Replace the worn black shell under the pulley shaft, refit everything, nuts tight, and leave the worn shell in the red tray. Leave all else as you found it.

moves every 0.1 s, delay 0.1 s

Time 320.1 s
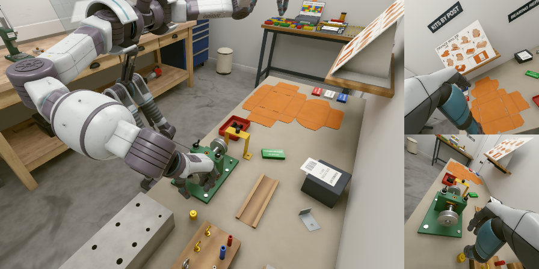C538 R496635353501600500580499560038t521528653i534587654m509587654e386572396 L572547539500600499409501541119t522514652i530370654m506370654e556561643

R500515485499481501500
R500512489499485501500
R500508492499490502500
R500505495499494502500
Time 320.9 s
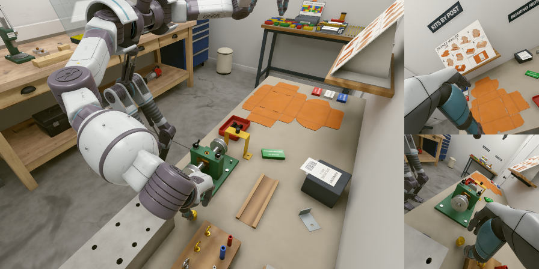C538 R496643345501600500555499584038t521528653i534587654m509587654e408577397 L573547539500600499409501541119t522514652i530370654m506370654e556561643

hold
hold
R500501500
hold
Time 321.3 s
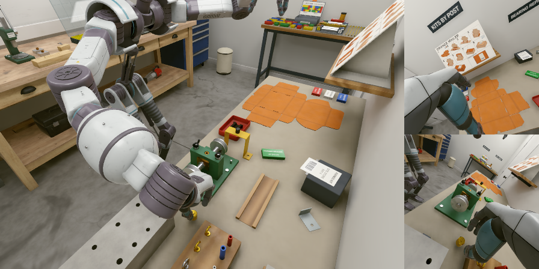C538 R496643345500600500555500584038t521529653i534587654m509587654e408576396 L573547539500600499409501541119t522514652i530370654m506370654e556561643

hold
R500501499
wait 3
R497505503
R494511505
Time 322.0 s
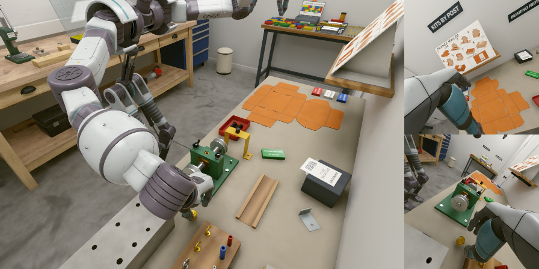C538 R497643344500600500555500584038t521529653i534587654m509587654e408576397 L573547539500600499409501541119t522514652i530370654m506370654e556561643

R493515505
R495516504
R498517503
R499516501
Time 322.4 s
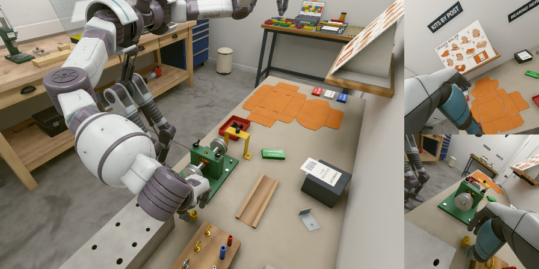C538 R494649346500600500555500584038t521529653i534587654m509587654e405578396 L572547539500600499409501541119t522514652i530370654m506370654e556561643

R500513500
R500510500t500502500i500499500m500499500
Rt500505500i500496500m500495500
R500501500
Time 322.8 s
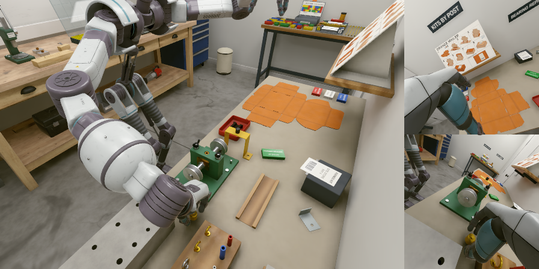C538 R494655347500600500555500584038t521529653i534587654m509587654e405580397 L573547539500600499409501541119t522514652i530370654m506370654e556561643

Rt500505500i500496500m500495500
Rt500504500i500496500m500495500
Ri500496500m500495500
Rt500503500i500496500m500495500
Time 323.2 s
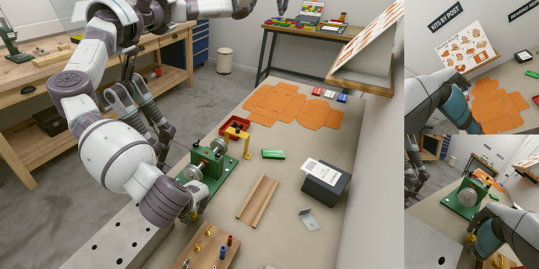C538 R494655347500600500555500584027t521535653i534582654m509581654e405581397 L572547539500600499409501541119t522514652i530370654m506370654e556561643

Rt500504500i500496500m500495500
Rt500504500i500496500m500495500
Rt500501500i500496500m500499500
Rt500499500i500495500m500501500
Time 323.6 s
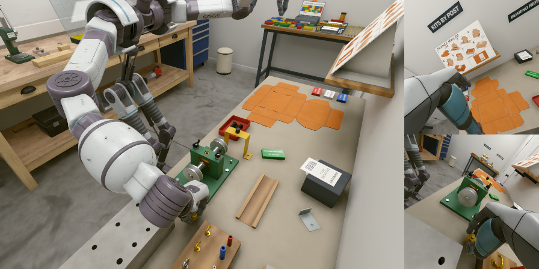C538 R494655347500600500555500584019t522537653i534578654m509576655e405581397 L572547539500600499409501541119t522514652i530370654m506370654e556561643

Rt500503499i500499500m500498499
Rt500508498m500496498
Rm500496499
Ri499498499
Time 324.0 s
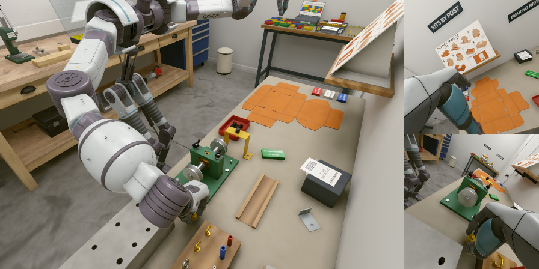C538 R494655347500600500555500584018t522537653i534576655m509576654e405581397 L572547539500600499409501541119t522514652i530370654m506370654e556561643

Ri499497499
Rm499496499
hold
hold
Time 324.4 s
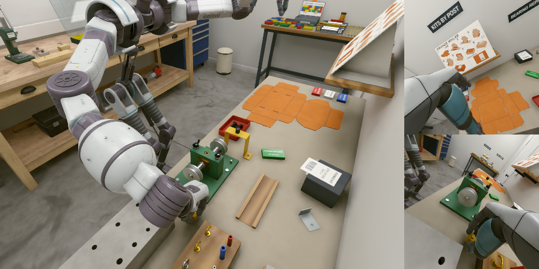C538 R494655347500600500555500584017t522538653i534576655m509576655e405581397 L572547539500600499409501541119t522514652i530370654m506370654e556561643

R500493500t500507499
R500484501
R501473505
R502465511e487484497
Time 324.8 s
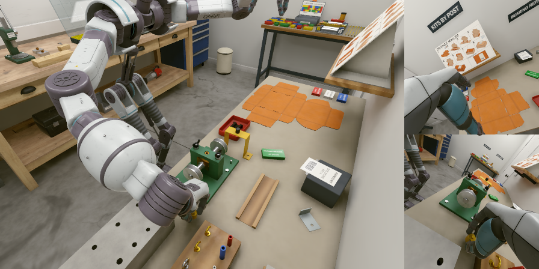C538 R494652347500600500555500584017t522539653i533576655m508575655e404579397 L573547539500600499409501541119t522514652i530370654m506370654e556561643

R504456520e482481497
R506452527e479482498
R507458531t500508498i499496499m500495498e480486499
R507467534502499500500t500509497e483490500
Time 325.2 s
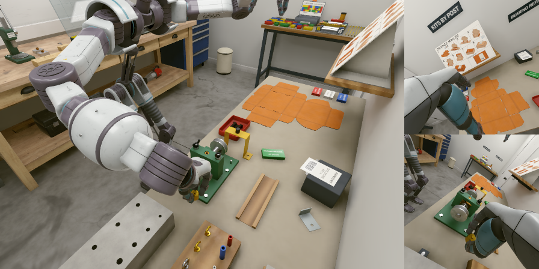C538 R495637353500600500555500584017t522539654i533576655m508575655e397572396 L572547539500600499409501541119t522514652i530370654m506370654e556561643

R509473538
R510478541502500499500
R511481544
R509484543
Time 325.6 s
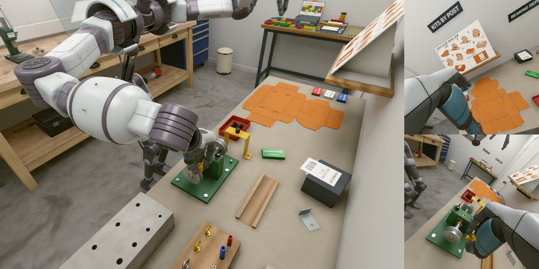C538 R499622370500600500554499584016t522539653i533576655m509575655e390569395 L573547539500600499409501541119t522514652i530370654m506370654e556561643

R508488537
R507493530502500499500
R507501527e497497500
R506509525
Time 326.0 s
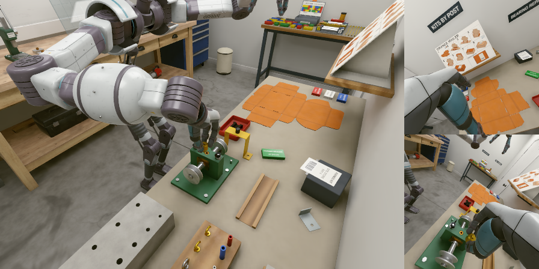C538 R502617385501600501555499584016t522539653i533576655m509575655e386568396 L572547540500600499409501541119t522514652i530370654m506370654e556561643

R505517520
R504523515
R502521508
R501516503
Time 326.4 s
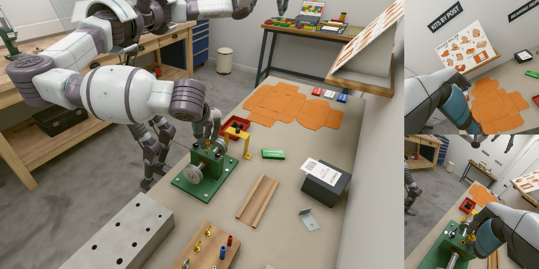C538 R504623395501600502555498584016t522539653i533576655m509575655e385569396 L572547539500600499409501541119t522514652i530370654m506370654e556561643

R500508500
hold
hold
R500500500
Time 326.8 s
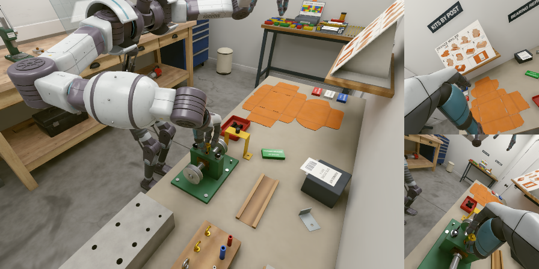C538 R505628396501600502555497584016t522539653i533576655m509575655e385570396 L572547539500600499409501541119t522514652i530370654m506370654e556561643

hold
R500501500501500499500
R500501500502500498500
R500502499
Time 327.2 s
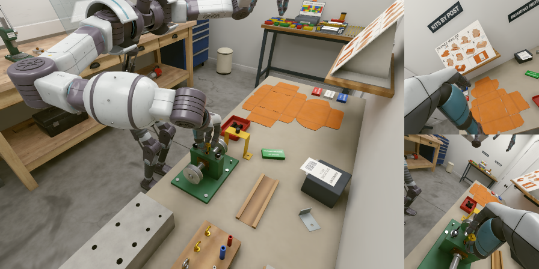C538 R505628396502600503555496584016t522539653i533576655m509575655e385570396 L573547539500600499409501541119t522514652i530370654m506370654e556561643

R500502500
R500503500
R500504500
R500504500
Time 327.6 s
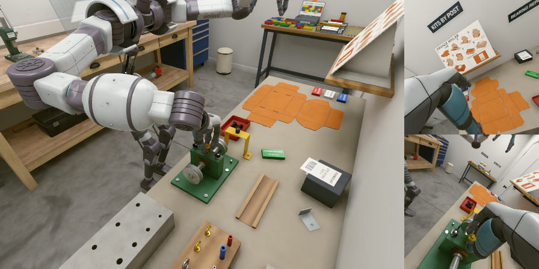C538 R505629396503600504555495584016t522539653i533576655m509575655e385570396 L572547539500600499409501541119t522514652i530370654m506370654e556561643

R500504501t499508498i500495498m500494497
hold
R500501500
hold
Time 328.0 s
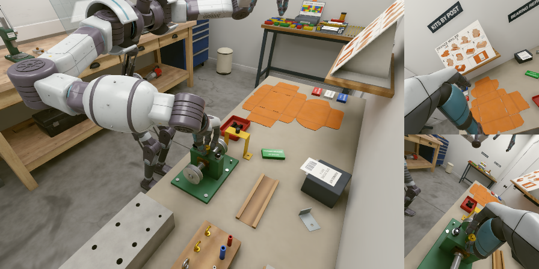C538 R504630396503600504555495584016t521539653i534575654m509575654e385571396 L572547539500600499409501541119t522514652i530370654m506370654e556561643

hold
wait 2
R501499501
hold
hold
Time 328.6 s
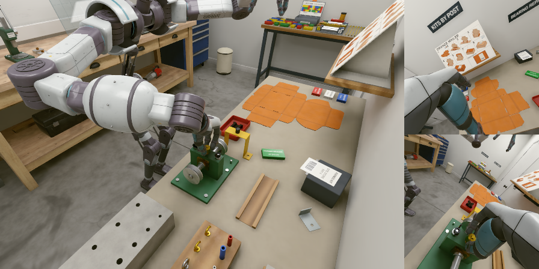C538 R504630396503600504555495584016t521538653i534575654m509575654e385571396 L572547539500600499409501541119t522514652i530370654m506370654e556561643

hold
R500503500
R500506500t500507499i499498500m500496499
Rt500502500i500499500m500499500
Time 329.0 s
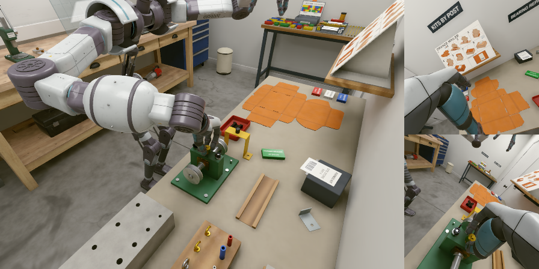C538 R505630396503600504555495584016t521538653i534575654m509575654e385571396 L572547539500600499409501541119t522514652i530370654m506370654e556561643

Rt500499500i500501500m500501500
hold
Ri500501500
R500501500t500499500i500501500m500501500
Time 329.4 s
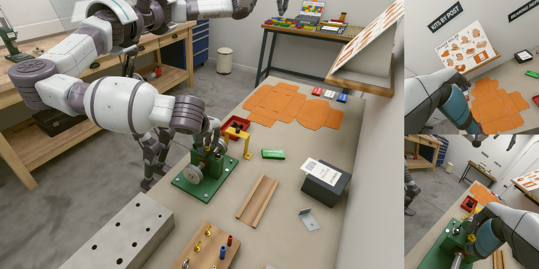C538 R505632396503600504555495584019t521537653i534576654m509576655e385571396 L572547539500600499409501541119t522514652i530370654m506370654e556561643

Rt500497500i500503500m500503500
Rt500493500i500507500m500510500
Rt500492500i500509500m500511500
Rt500495500m500508500
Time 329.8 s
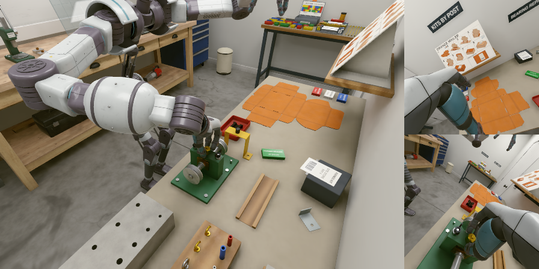C538 R505632396503600504555495584029t521532653i534581654m509582655e385571396 L572547539500600499409501541119t522514652i530370654m506370654e556561643

Ri500504500
hold
hold
Ri500501500
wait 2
R500491500
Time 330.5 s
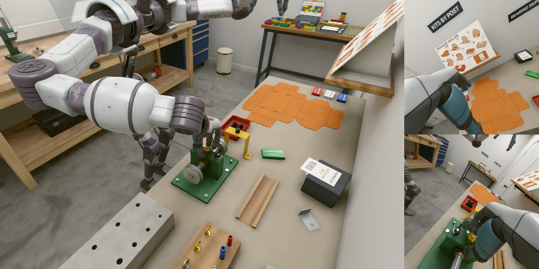C538 R505632396503600504555495584038t521529653i534587654m509587655e385571396 L572547539500600499409501541119t522514652i530370654m506370654e556561643

R500483501t501499500i500501500m500501500
R502477502500502500500t501495500i500505500m500505500
R504477505500506501500t500492500i500508500m500508500
R508482508500511501500t500489500i500511500m500511500
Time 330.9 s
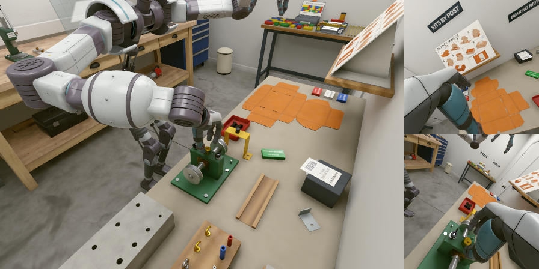C538 R505625397503600504556495582043t521526653i534590654m509590655e384570396 L572547539500600499409501541119t522514652i530370654m506370654e556561643

R511489511500516500500t500488500i500511500m500511500
R514494514500521500500t500488500i500511500m500511500e489493501
R516496516499524500500t500488500i500511500m500511500
R517497518499525500500t500489500i500511500m500511500
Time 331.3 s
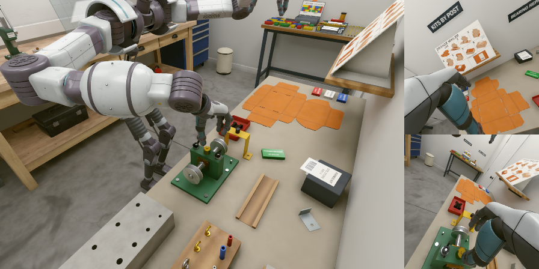C538 R509620401503600503573496569067t521514654i534602654m509602655e382568396 L573547539500600499409501541119t522514652i530370654m506370654e556561643

R517499519500525500500t500489500i500511500m500512500
R517501518500525499500t500489500i500511500m500512500
R517502517500525500500t500489500i499510500m500511500
R517503517500526500500i499507500
